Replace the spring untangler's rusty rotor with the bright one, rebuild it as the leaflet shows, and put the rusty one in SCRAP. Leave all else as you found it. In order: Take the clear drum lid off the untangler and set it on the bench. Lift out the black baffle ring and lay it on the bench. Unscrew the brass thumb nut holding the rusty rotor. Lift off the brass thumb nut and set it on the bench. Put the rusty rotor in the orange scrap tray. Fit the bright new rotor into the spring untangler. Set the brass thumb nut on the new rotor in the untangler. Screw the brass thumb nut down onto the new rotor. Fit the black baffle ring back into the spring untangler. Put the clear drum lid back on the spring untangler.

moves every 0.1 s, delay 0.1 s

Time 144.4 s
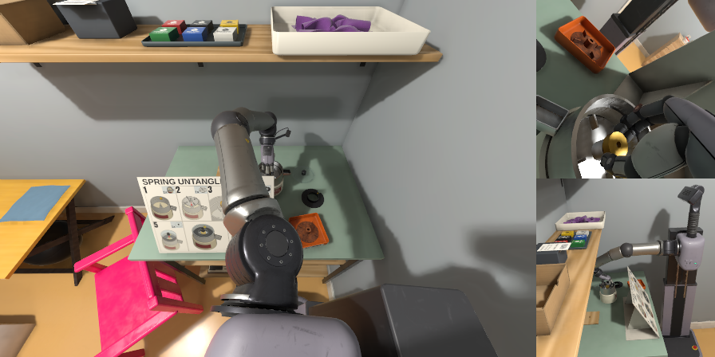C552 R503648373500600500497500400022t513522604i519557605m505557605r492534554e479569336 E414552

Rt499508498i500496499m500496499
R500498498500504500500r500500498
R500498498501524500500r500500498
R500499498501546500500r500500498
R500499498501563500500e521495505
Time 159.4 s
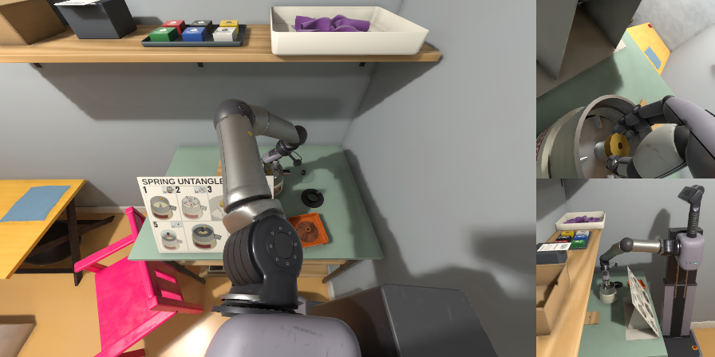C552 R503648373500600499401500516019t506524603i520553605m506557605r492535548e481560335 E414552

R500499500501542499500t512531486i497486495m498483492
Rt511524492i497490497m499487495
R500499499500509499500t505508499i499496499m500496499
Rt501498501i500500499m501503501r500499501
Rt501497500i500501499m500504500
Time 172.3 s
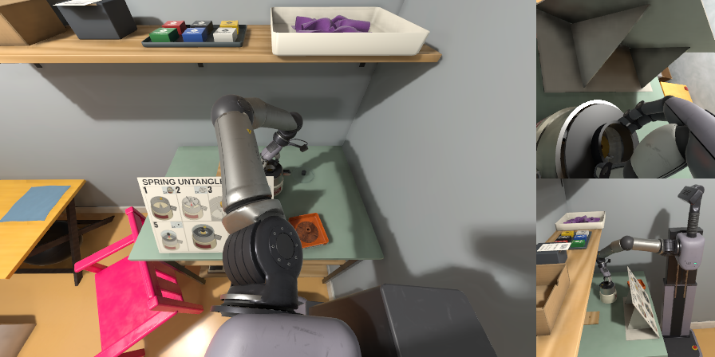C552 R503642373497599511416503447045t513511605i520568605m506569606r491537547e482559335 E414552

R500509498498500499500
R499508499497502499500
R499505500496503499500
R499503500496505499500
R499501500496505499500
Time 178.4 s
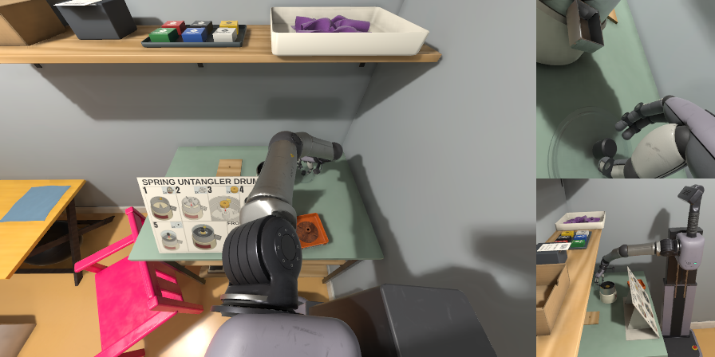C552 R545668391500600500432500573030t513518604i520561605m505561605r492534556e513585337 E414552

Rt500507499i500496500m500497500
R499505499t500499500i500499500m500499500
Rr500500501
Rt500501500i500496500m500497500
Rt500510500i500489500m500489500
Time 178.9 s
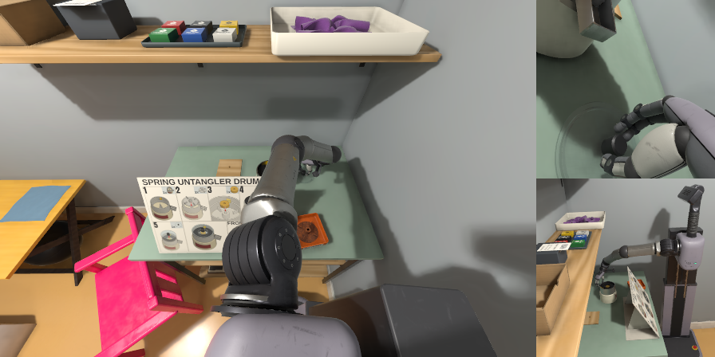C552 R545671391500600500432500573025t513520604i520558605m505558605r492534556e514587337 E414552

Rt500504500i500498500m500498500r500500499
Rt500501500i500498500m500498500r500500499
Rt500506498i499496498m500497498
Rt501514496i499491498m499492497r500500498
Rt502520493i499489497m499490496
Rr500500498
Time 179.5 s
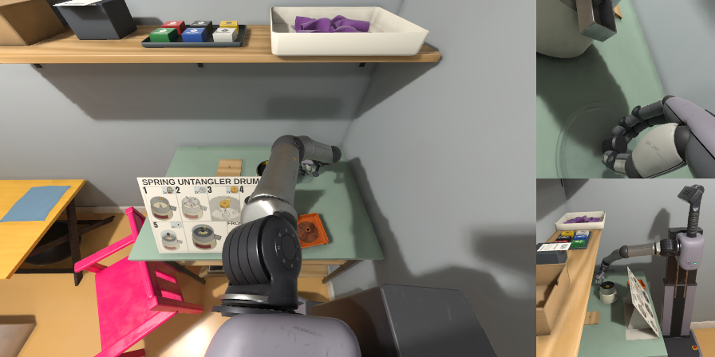C552 R545671391500600500432500573015t513525604i520552605m505553605r492534554e514587337 E414552

Rt502520493i498490496m500490496r500500498
Rr500500498
Ri498490496r500500498
Rr500500498
hold
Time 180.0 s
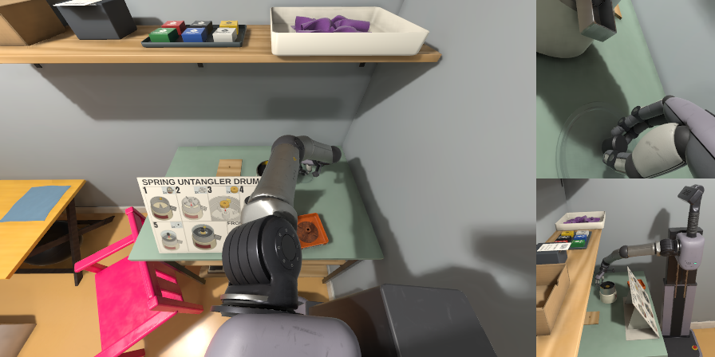C552 R545671391500600500432500573014t513525604i520551605m505552605r492534551e514587337 E414552

R499495499i498490497r500500498
R499488499
R499474499500499500500
R499457499500496500500r500501499
R499443499500493500500
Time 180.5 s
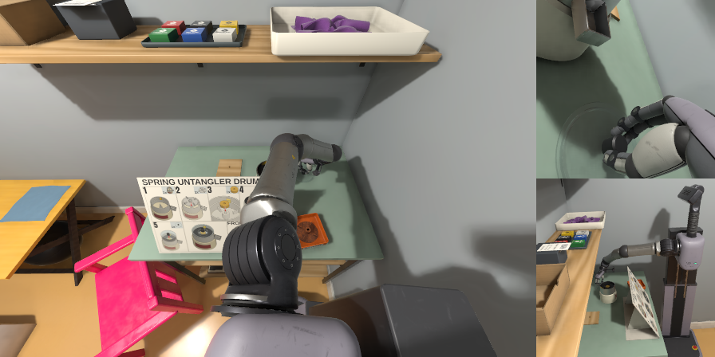C552 R545666391500600501431500573014t512525604i520551605m505553605r492534549e511583337 E414552

R499433498500491500500
R494432496500489500500r500501499
R486434493500488500500e478474501
R471447488500488500500e470467500
R455465481500488500500
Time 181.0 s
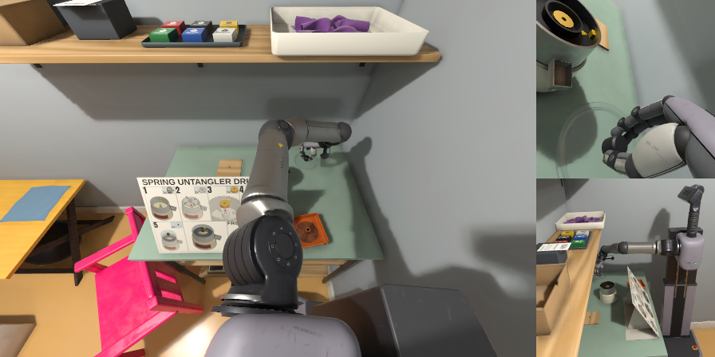C552 R542640390500600501422500562014t512525604i520551605m505553605r492536547e502572339 E414552

R442482475500489500500
R435493471499489500500
R432498470499489501500
R432500470499489500500
R438501473499490500500
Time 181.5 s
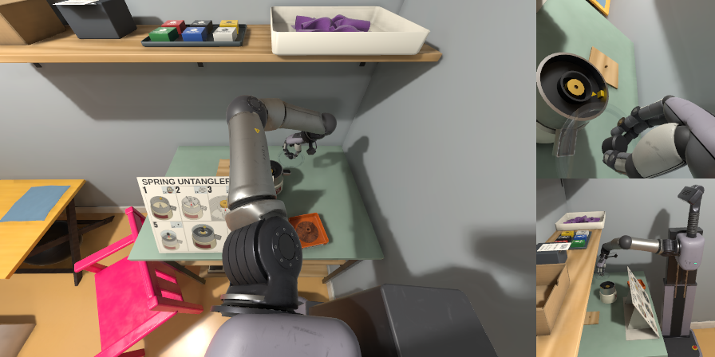C552 R522633381500600501414499551014t512525604i520551605m505552605r492536547e487559336 E414552

R449501477499491500500
R465500483
R481500490
hold
hold
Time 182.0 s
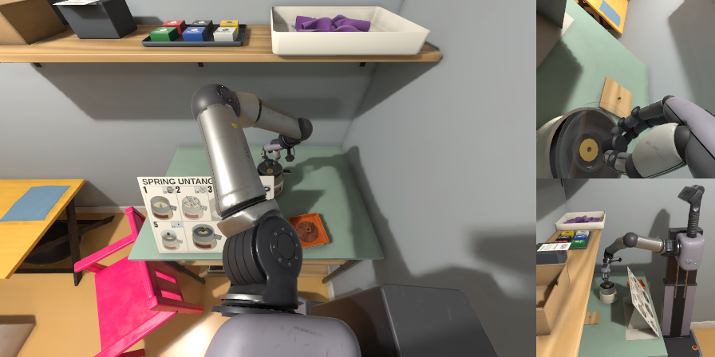C552 R503634373500600501409500542014t512525604i520551605m505553605r492536547e474551330 E414552

R499499499
Rt503520492r500501499
R499499499
R499503499504500501500
R500507499508500502500
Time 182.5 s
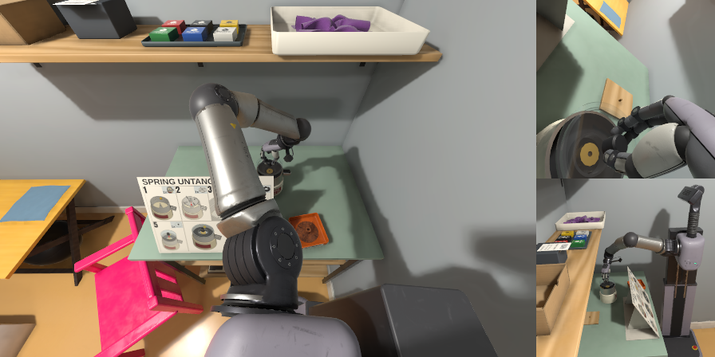C552 R503634373500600501409499541014t513526604i520552605m505553605r492537546e474551330 E414552

R500510498510500503500e509499503
R500510497509500502500e509499503
R500509496
R500507496
R500505496
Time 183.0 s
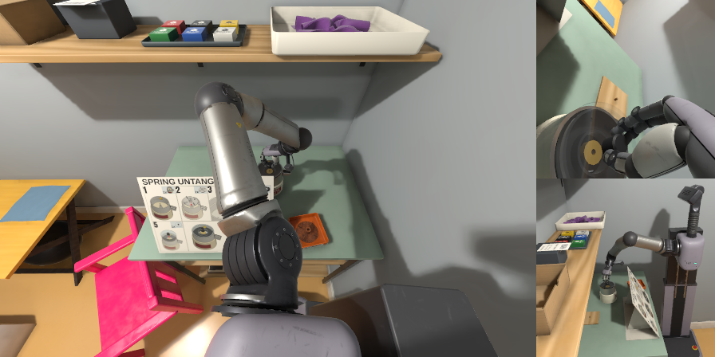C552 R503638373497599512409493541014t513526604i520552605m505553605r492537546e477551331 E414552

R500503496
R500502497497500499500
R500503499494500498500
R499504502491500498500
R499505503491500497500
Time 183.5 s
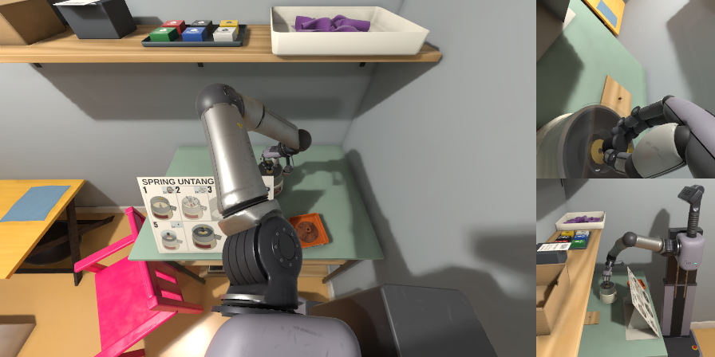C552 R503640372498600506409496541014t513526604i520552605m505553605r492537546e477552331 E414552

R499503502493500498500t503520493i498489496m500491497
hold
hold
hold
hold
R500500499t501511497i499494498m500496498
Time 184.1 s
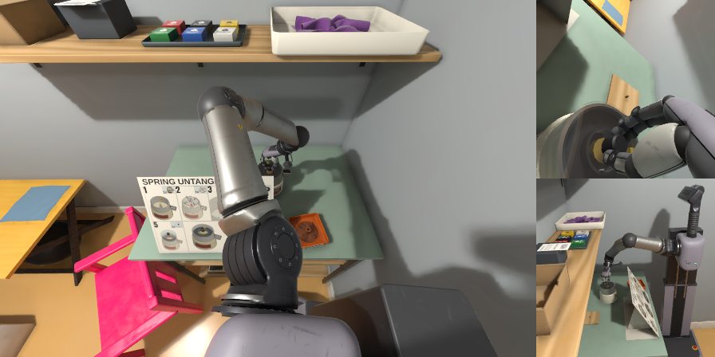C552 R503641373500600500409500541016t513524604i520553606m506553605r492537546e477553332 E414552

Rt500501500i500500501m500499500
Rt500499500i500502500m500502500
Rt500498500i500503500m500503500
Rt500497500i500504500m500504500
Rt500492500i500509500m500508500r500499502
Rt500493500r500498505
Rr500498506
Rr500498505
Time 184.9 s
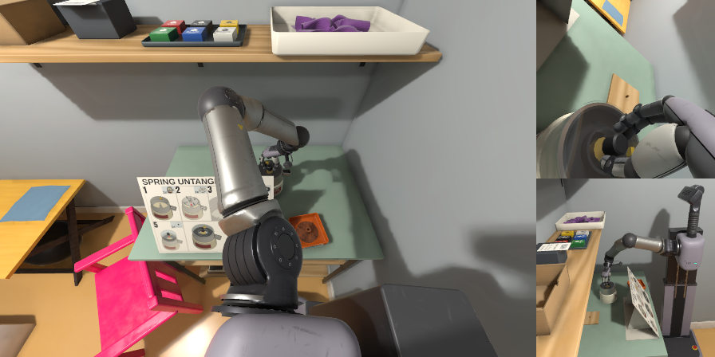C552 R503641373500600500409500541032t513517604i520562606m506562605r492535550e477553332 E414552

Rr500499504
R499494499r500500503
R499485499
R499472499t500497500i500503499m500503500
R499460499
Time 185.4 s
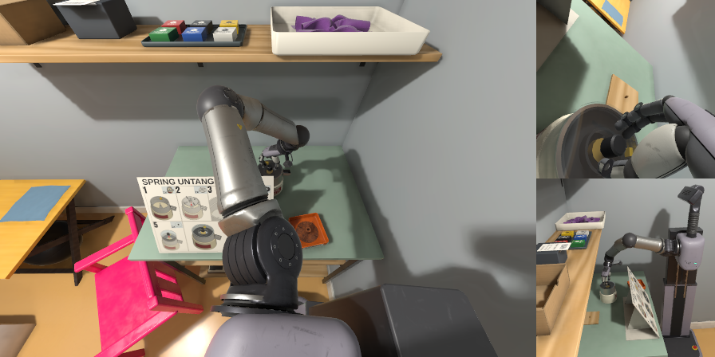C552 R503639373500600500409500541034t513516604i520563606m506563605r492534555e476552330 E414552

R499452499t500495500i500505500m500505500
R500449498
R500454491t500495500i500505500m500505500
R501465480t500496500
R502478470t500495500i500505500m500505500e491485487
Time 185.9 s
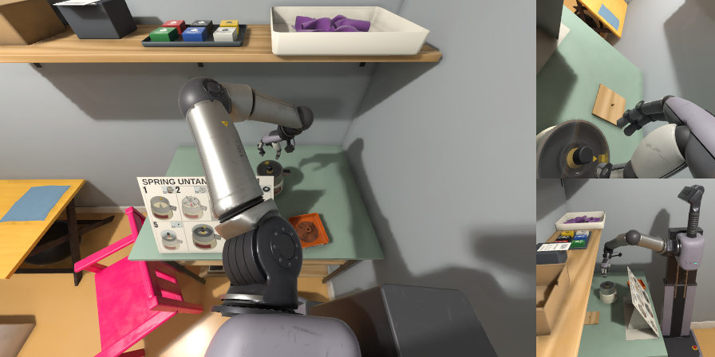C552 R503620372500600500409500541047t512510604i520569605m506569605r492534555e470546325 E414552

R502489465
R502495470
R501498481
hold
hold
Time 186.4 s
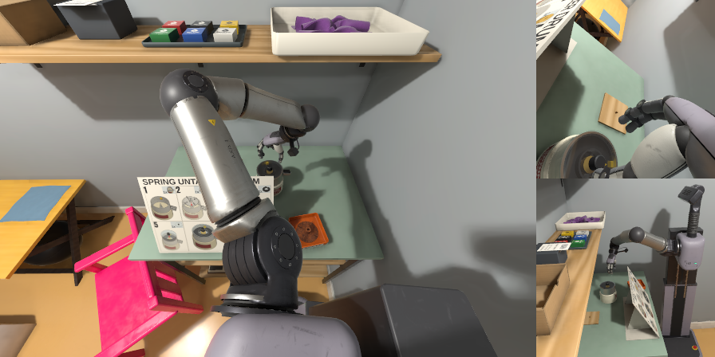C552 R504617361500600501409500541055t512506604i520573605m506573605r492534555e467542322 E414552

hold
hold
hold
hold
hold
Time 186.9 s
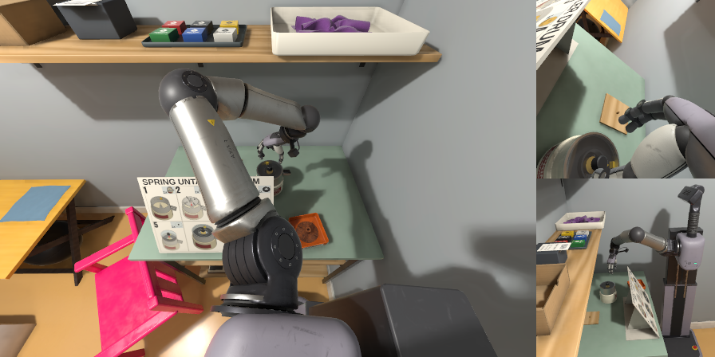C552 R504617361500600500409500541055t512506604i520573605m506573605r492534555e467542322 E414552

hold
hold
hold
hold
hold
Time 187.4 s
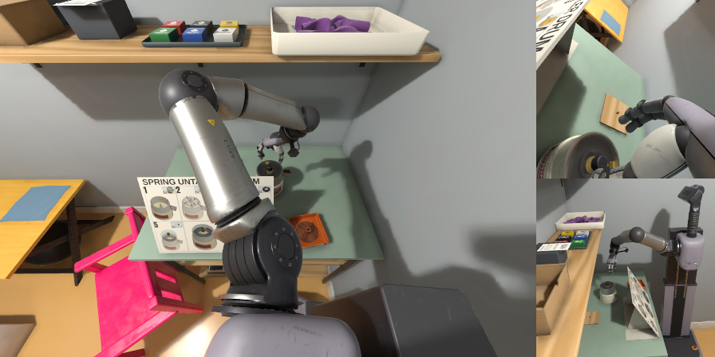C552 R504617361500600500409500541055t512506604i520573605m506573605r492534555e467542322 E414552

done
